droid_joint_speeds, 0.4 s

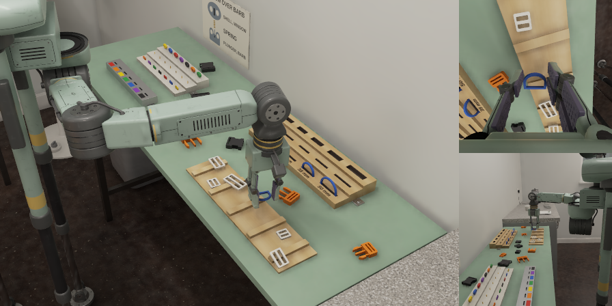R joints 88 102 -87 87 -77 94 88, 629 -386 67, 0 1 -100, -100 -2 0, 39. Torso joints 588. Base. Camera 306 -1285 901, 21 77 -60, 97 -26 0

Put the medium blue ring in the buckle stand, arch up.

[0.01, 0.06, 0.03, 0.42, -0.30, -0.20, -0.49, 0.73, 0.000, 0.000, 0.000, 0.000]
